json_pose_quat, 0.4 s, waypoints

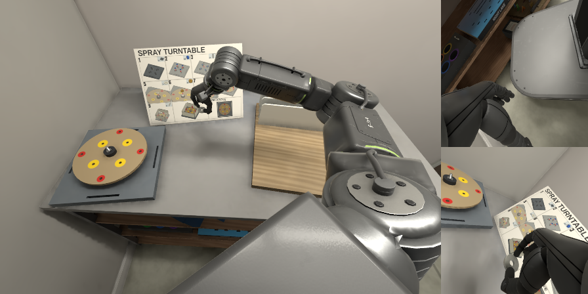R 542 -235 989, -1 1 -100, 97 22 0, 12, tips 15 21 91, 15 55 92, 5 38 53, -9 35 47, -18 35 43. L 110 257 432, -30 35 -89, -57 68 47, 81, tips 13 10 103, 18 -89 104, 3 -90 105, -11 -90 102, -24 -88 86. Base. Head -32 52. Camera 116 -41 1376, 52 -33 -79, -53 -85 0
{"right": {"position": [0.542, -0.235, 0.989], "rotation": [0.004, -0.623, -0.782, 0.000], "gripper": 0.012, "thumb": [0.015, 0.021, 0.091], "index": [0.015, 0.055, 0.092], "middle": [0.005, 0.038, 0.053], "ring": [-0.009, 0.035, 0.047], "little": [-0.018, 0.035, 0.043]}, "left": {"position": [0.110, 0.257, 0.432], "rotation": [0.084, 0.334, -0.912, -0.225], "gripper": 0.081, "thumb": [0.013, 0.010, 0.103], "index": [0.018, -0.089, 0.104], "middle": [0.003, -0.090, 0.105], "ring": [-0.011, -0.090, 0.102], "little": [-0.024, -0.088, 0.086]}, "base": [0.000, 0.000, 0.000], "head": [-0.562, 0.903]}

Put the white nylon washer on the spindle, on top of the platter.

{"right": {"position": [0.588, -0.071, 0.984], "rotation": [0.004, -0.468, -0.884, -0.002], "gripper": 0.000, "thumb": [0.015, 0.030, 0.088], "index": [0.016, 0.045, 0.088], "ring": [-0.008, 0.035, 0.048]}, "left": {"position": [0.110, 0.258, 0.432], "rotation": [0.084, 0.334, -0.912, -0.224]}}
